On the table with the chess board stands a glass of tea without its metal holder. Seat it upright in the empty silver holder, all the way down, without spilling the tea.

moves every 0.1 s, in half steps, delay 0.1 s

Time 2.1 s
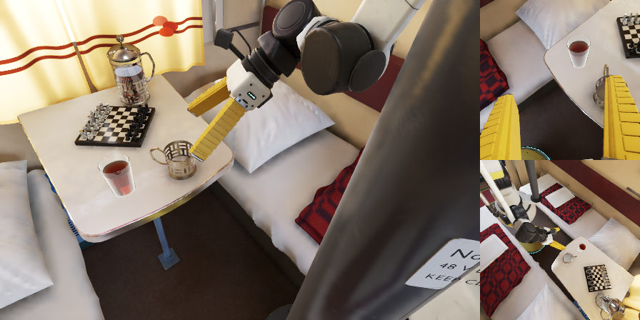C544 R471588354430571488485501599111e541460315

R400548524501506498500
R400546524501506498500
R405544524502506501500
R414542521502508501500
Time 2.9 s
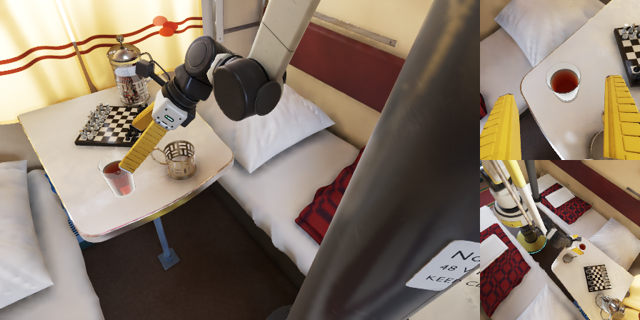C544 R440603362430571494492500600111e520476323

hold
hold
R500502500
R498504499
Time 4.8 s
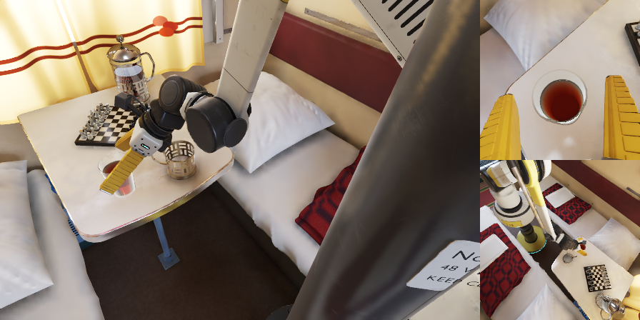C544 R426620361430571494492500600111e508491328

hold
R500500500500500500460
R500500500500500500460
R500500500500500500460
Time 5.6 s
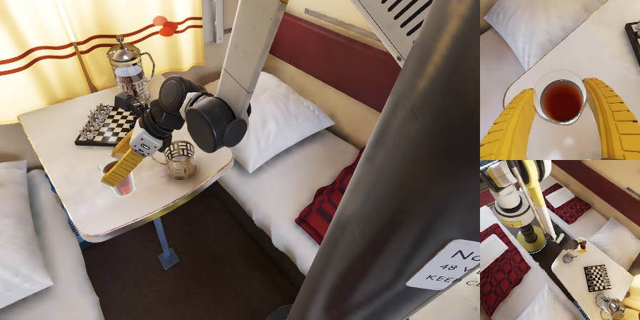C544 R426620361430571494492500600062e508492328

R500500500500500500490
hold
hold
hold
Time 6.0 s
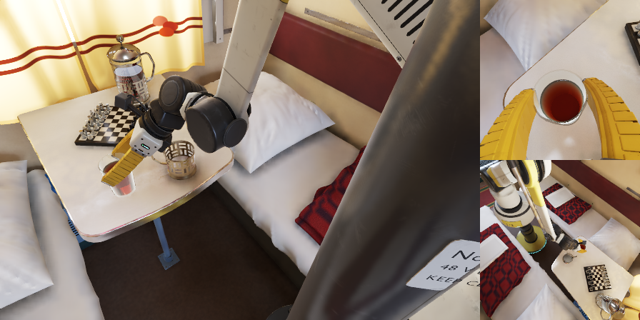C544 R426620361430571494492500600062e508492328

hold
hold
R502488501
R502472501
R504450501
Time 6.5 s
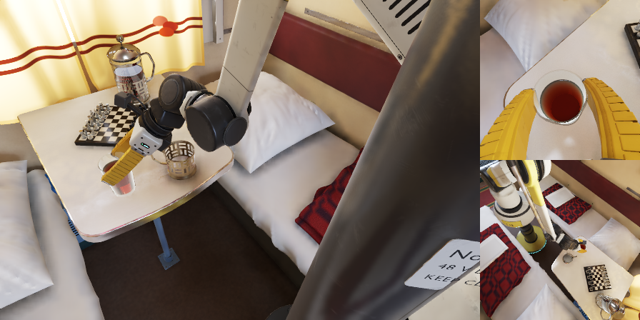C544 R427617362430571494492500600062e509489327

R507432505
R511418506500498500500
R514412507
R525426513
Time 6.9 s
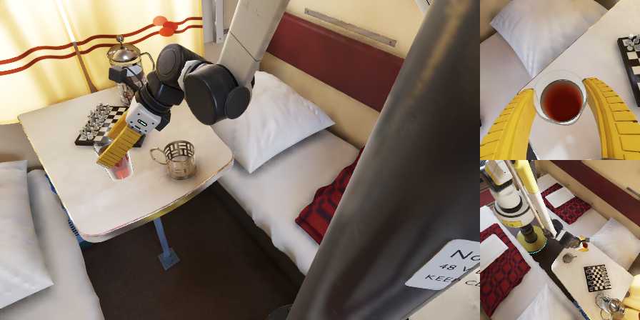C544 R429602363431572494491501600062e516477321

R539444520501498503500
R560470534
R575490541499496502500
R583504546500496500500
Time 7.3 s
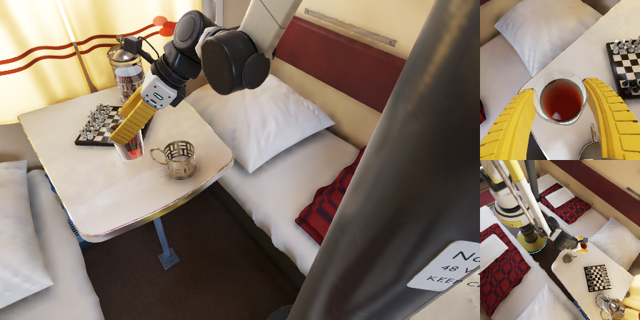C544 R440594369430571493490500599062e525472322

R585510547501494498500
R576510542
R568508537500496500500
R549506528
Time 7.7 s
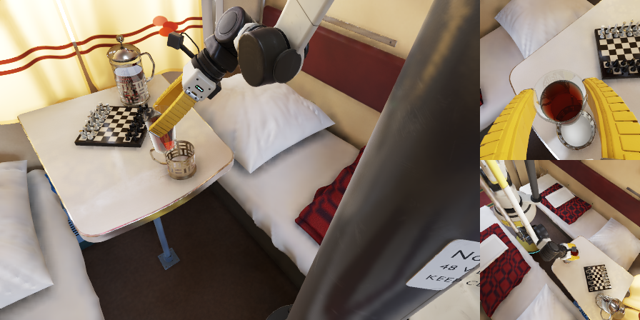C544 R456596378430571491486500599062e532473328

R534504518
R516502508
hold
hold
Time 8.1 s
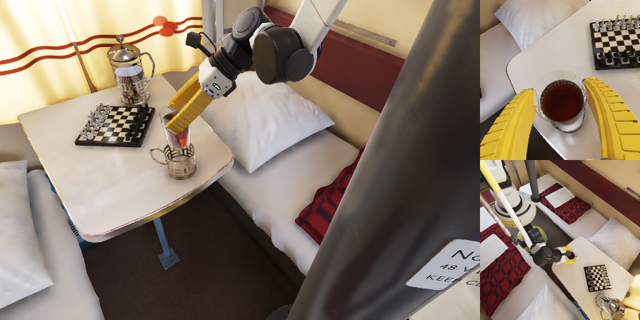C544 R461597380430571490486500599062e534473330

hold
hold
R496510499
R494522498
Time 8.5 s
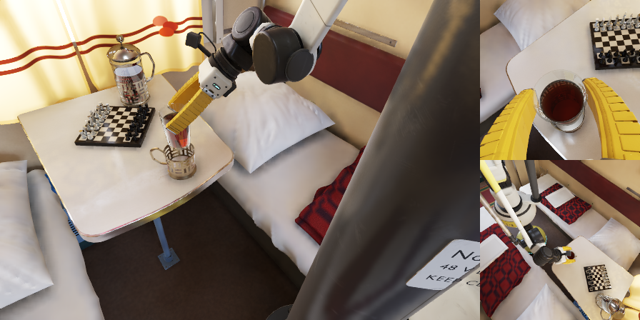C544 R460597380430571490486500599062e534474330

R494536498
R496544499
R499548497
R500548500
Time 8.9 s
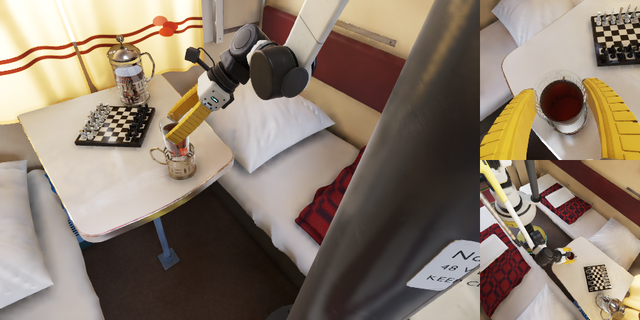C544 R459606380430571490486500599062e531480335

R502544501
R502538501
R500528500
R500520500
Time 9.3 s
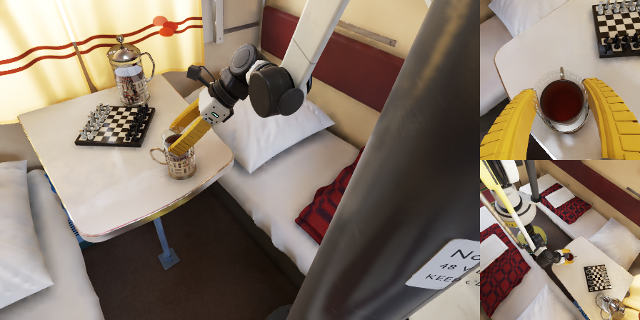C544 R459615380430571490486500599062e529487339

R500510500
hold
hold
R500504500501500498540
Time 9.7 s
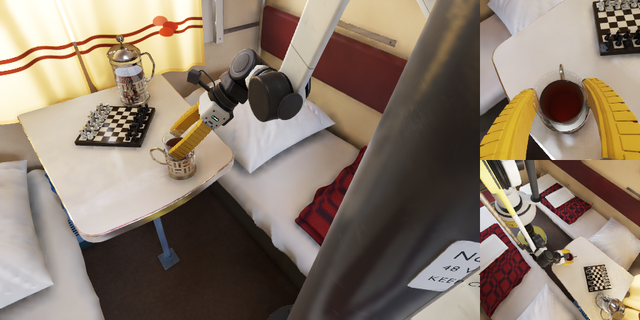C544 R459616380430571490486500599062e528488340

R500502500501500498540
R500502500500498500540
R500502500500498500540
R500502500500500500538
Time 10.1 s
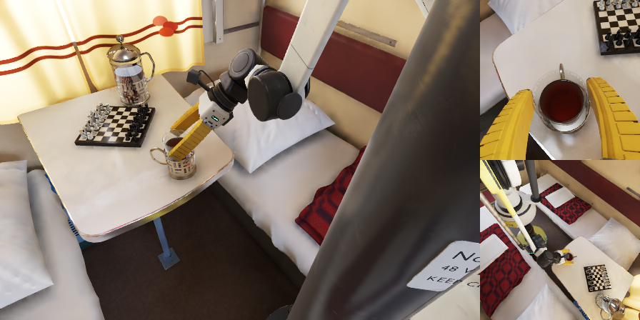C544 R459616380430571489485500599097e528488340

hold
hold
hold
hold
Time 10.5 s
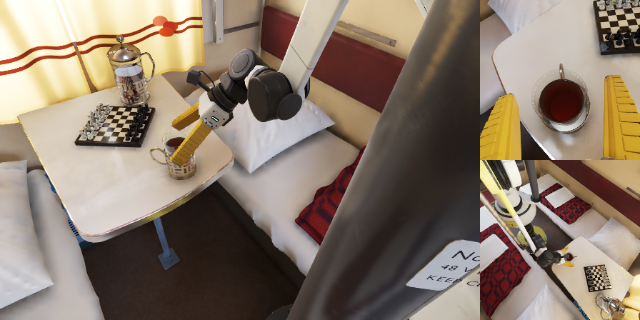C544 R459616380430571490486500599111e528488340

hold
R502498501
R508490501
R516480502
R527464503
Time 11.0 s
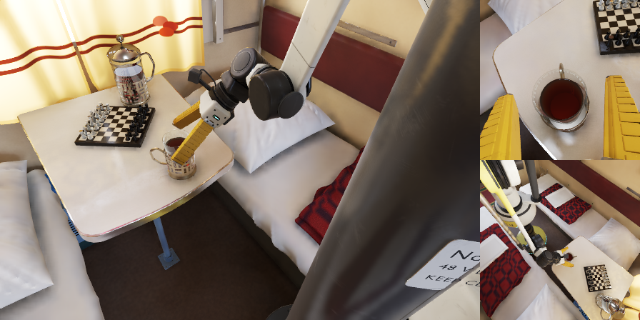C544 R461614380430571490486500599111e530486339

R536448506
R546434508
R550428507
R547430506
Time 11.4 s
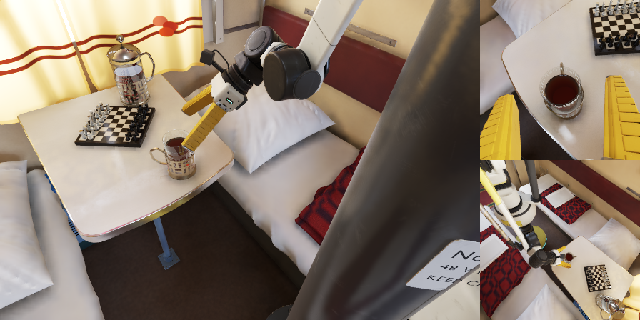C544 R470601381430571490486500599111e538476334

R538440505
R528456504
R520470503
R510486501
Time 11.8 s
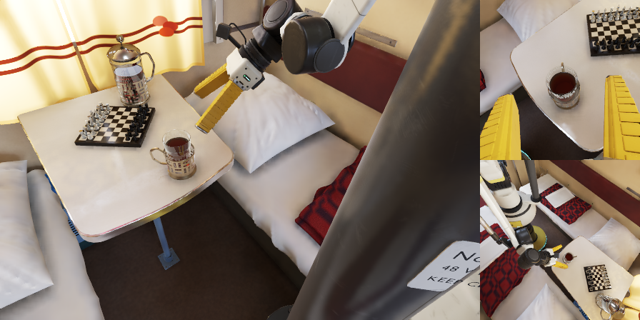C544 R476591382430571490486500599111e543469328

R502496501
hold
hold
hold
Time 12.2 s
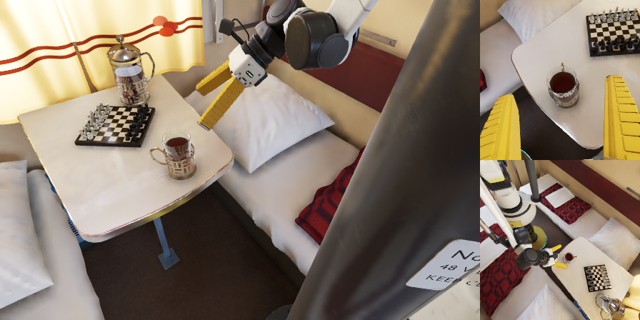C544 R477591382430571490486500599111e544468327

hold
hold
hold
hold
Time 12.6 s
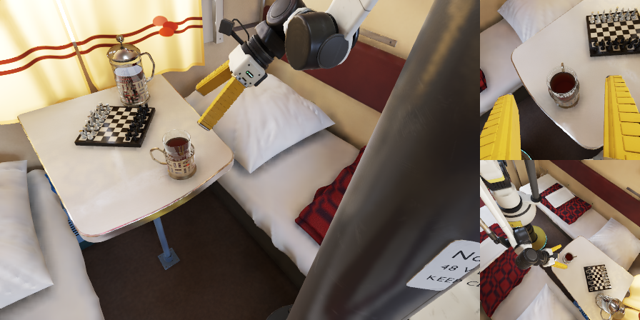C544 R477591382430571490486500599111e544468327

hold
hold
hold
hold
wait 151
done
